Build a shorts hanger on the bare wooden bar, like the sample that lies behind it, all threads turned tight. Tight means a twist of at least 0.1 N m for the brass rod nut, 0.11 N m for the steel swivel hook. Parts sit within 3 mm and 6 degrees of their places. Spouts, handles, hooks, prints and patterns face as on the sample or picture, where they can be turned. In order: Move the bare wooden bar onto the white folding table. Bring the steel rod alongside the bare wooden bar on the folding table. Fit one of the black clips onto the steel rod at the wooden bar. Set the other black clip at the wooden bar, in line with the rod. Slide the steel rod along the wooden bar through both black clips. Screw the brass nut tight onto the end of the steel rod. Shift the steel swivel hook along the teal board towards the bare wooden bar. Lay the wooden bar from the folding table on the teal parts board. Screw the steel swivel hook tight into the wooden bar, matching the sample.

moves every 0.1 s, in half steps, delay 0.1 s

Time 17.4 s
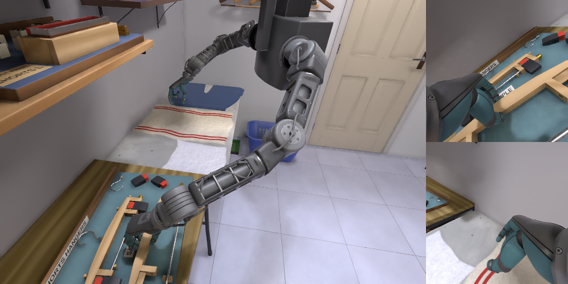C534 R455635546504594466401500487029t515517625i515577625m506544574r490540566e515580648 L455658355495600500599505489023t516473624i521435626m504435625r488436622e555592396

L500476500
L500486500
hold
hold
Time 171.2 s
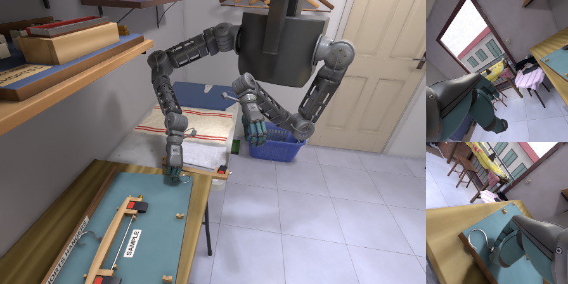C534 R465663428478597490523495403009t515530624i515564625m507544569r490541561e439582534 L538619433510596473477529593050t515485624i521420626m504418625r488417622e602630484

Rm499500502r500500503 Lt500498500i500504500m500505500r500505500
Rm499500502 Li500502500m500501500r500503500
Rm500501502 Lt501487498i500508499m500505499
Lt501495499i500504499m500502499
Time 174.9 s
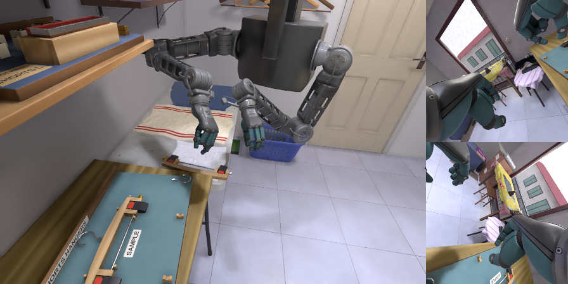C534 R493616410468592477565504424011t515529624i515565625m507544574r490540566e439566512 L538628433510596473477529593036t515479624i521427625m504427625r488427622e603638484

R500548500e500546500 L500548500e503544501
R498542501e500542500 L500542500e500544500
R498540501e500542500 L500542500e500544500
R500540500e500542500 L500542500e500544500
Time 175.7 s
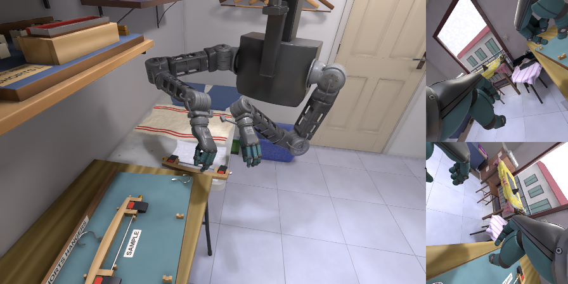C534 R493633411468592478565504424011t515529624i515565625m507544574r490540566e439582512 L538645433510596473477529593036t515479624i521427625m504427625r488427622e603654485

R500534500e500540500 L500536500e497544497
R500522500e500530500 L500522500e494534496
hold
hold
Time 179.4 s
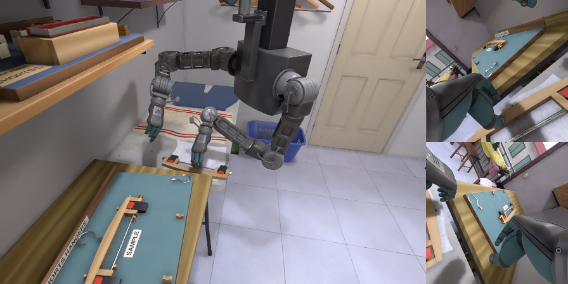C534 R438639464461592495521504402011t515529624i515565625m507544574r490540566e440591578 L487674462500600494526506596036t515479624i521427625m504427625r488427622e576664470

L500524500
L499510498502500499500
hold
hold
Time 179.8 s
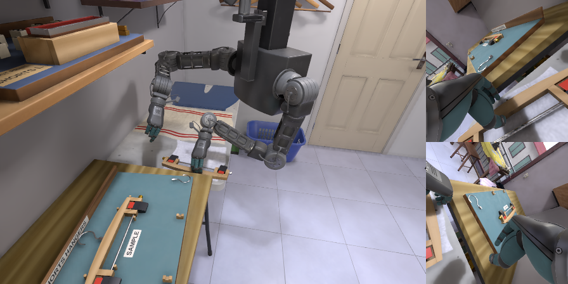C534 R438639464461592495521504402011t515529624i515565625m507544574r490540566e440591578 L487679462501600496526503596036t515479624i521427625m504427625r488427622e577664470

hold
L499502503
L498506501
L500512500
L502518499
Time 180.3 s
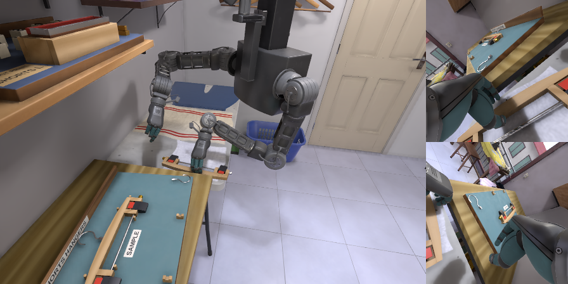C534 R438639464461592495521504402011t515529624i515565625m507544574r490540566e440591578 L487679463501600496526503596036t515479624i521427625m504427625r488427622e577664470

L503522501
L500522500
L500516500
L500508500
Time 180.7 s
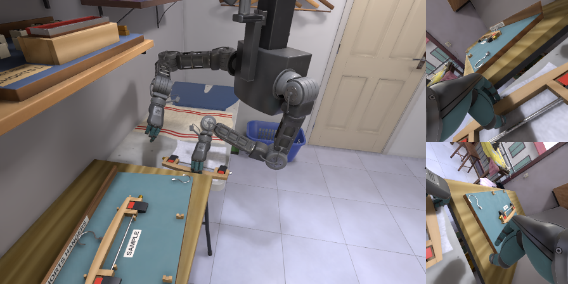C534 R438639464461592495521504402011t515529624i515565625m507544574r490540566e440591578 L487684463501600496526503596036t515479624i521427625m504427625r488427622e579664470

L500504500
hold
hold
hold
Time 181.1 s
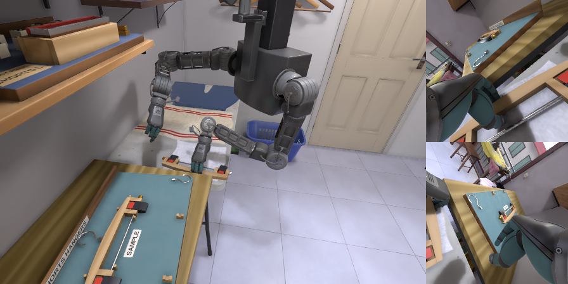C534 R438639464461592495521504402011t515529624i515565625m507544574r490540566e440591578 L487685463501600496526503596036t515479624i521427625m504427625r488427622e579664470

Lt500496500i500505500m500505500r500506500
hold
Lt500496500i500505500m500505500r500506500
Lt500497500i499500500m500505500r500506500
Lt500497500i500499500m500505500r500506500
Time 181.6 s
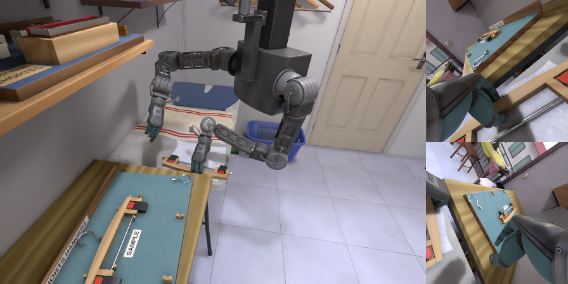C534 R438639464461592495521504402011t515529624i515565625m507544574r490540566e440591578 L487685462501600496526503596027t515475624i521432625m504432625r488434622e579664470

Lt500501500i500501500m500501500r500502499
Lt501486496i500509498m500502498r500504499
Lt503472491i500516496m501506497r500505498
Lt504464485i499519493m501510496
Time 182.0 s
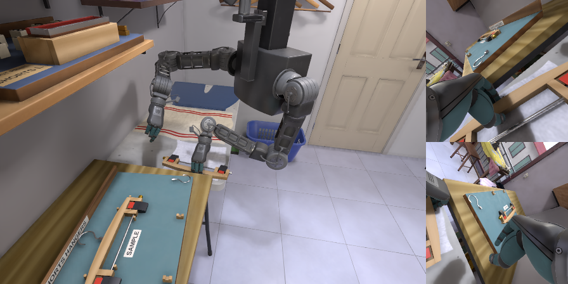C534 R438639464461592495521504402011t515529624i515565625m507544574r490540566e440591578 L487685463501600496526503596024t515473624i521435625m504434625r487436622e579664470

Lt504466486r501506498
Lt504466486i499519493m500511496
Lt503466486i500520493
hold
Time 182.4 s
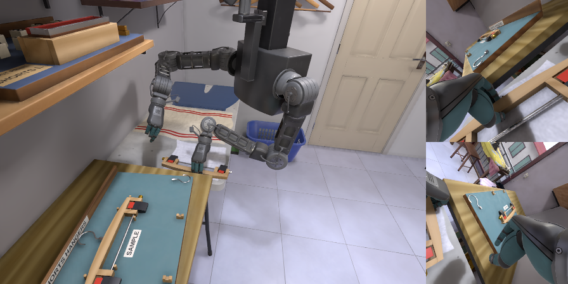C534 R438639464461592495521504402011t515529624i515565625m507544574r490540566e440591578 L487685463501600496526503596022t516472624i520435625m504435625r488436622e579664470

hold
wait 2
L500498500
L500496500
L500490500
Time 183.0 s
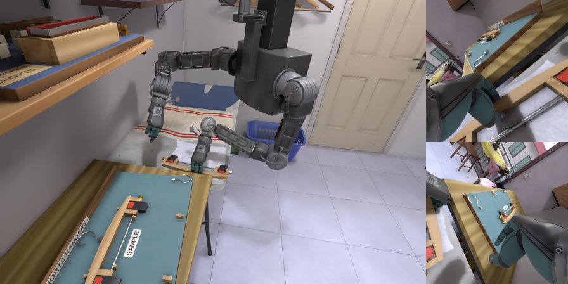C534 R438639464461592495521504402011t515529624i515565625m507544574r490540566e440591578 L487684463501600496526503596022t516473624i521435625m504435625r488436622e579664470

L500480500
L498470501
L498460501
L498460501m501509497
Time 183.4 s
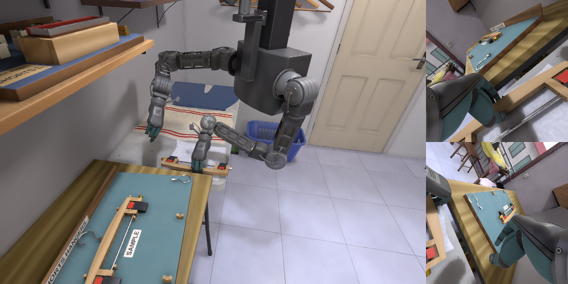C534 R438639464461592495521504402011t515529624i515565625m507544574r490540566e440591578 L487679463501600496526504596022t517473624i521435625m504436625r488437621e577664471

L500470500
L500482500
hold
hold
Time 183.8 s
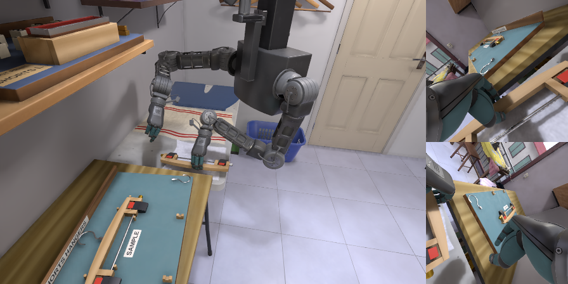C534 R438639464461592495521504402011t515529624i515565625m507544574r490540566e440591578 L487675463501600496526504596022t517473624i521435625m505436625r488437621e576664471

hold
L500498500501500502500t501465485r500504499
hold
hold
hold
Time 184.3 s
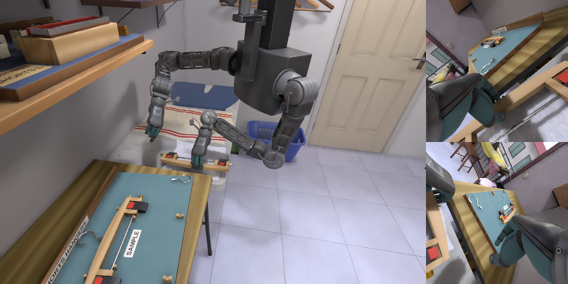C534 R438639464461592495521504402011t515529624i515565625m507544574r490540566e440591578 L487675463500600496526504596022t516473624i521435625m505436625r488437621e576664471

hold
hold
hold
L499494498
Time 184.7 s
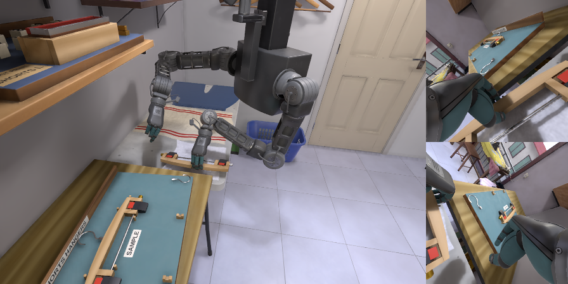C534 R438639464461592495521504402011t515529624i515565625m507544574r490540566e440591578 L487675463500600496526504596022t516473624i521435625m505436625r487437622e576664471

L499486498503502501500
L498474496503506503500t500465485
L498466496505508502500e492500486
L497458493505516502500
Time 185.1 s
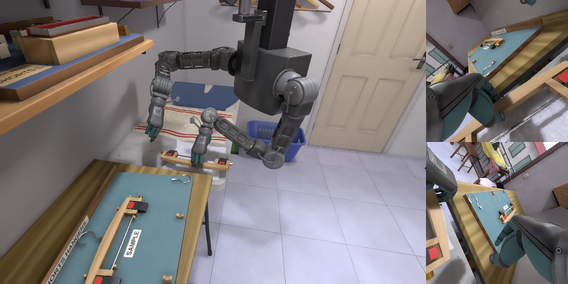C534 R438639464461592495521504402011t515529624i515565625m507544574r490540566e440591578 L487672462499600497529503596022t516473624i521435625m505436625r487437622e575664471

L492452488505524502500
L490450483505534502500
L486454478505542502500
L482458475503550503500
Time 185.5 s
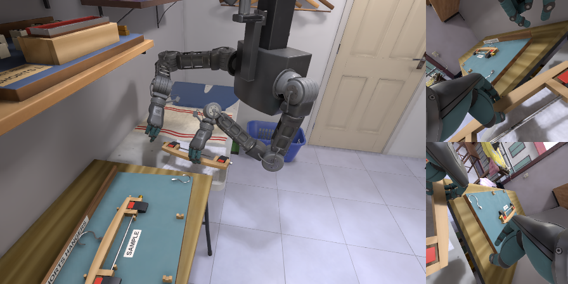C534 R438639464461592495521504402011t515529624i515565625m507544574r490540566e440591578 L485662459498600502550499587022t516473624i521435625m505436625r487437622e573663464

L479464474501554502500
L479470472500558500500e496492443
L477472473500558500500e494484410
L476474471501558502500e496472385
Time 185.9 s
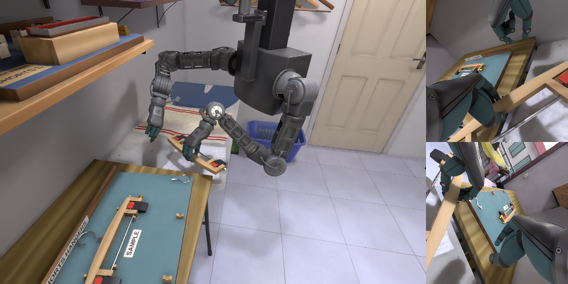C534 R438639464461592495521504402011t515529624i515565625m507544574r490540566e440591578 L481655454498600503580499560022t516473624i521435625m505436625r487437622e572661452

L478478471501558502500e499470402
L478482471502558499500
L478486475502560499500
L477490473502560499500
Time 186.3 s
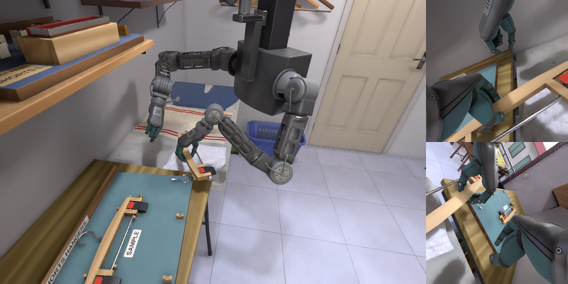C534 R438639464461592495521504402011t515529624i515565625m507544574r490540566e440591578 L476652449499600504597500522022t516473624i521435625m505436625r487437622e571656436

L478494471501558502500
L478496471501558502500
L477498473502558499500
L477498473502560499500
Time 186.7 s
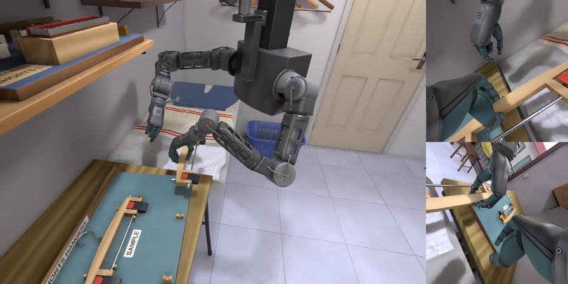C534 R438639464461592495521504402011t515529624i515565625m507544574r490540566e440591578 L472651443500600505598501481022t516473624i521435625m505436625r487437622e569651427

L477498473500560500500
L477498473500560500500
L478498475500558500500
L478496475500558500500
